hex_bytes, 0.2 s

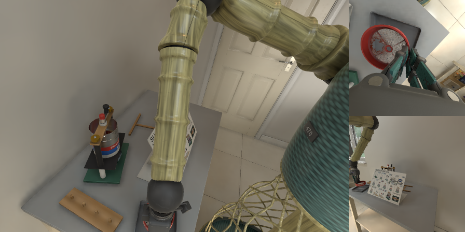R 31 617 206, 0 100 0, -4 0 -100, 7. Base. Camera 720, 8 61 79, 99 -14 0

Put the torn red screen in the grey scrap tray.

7F17EF885800800800FFF800800800
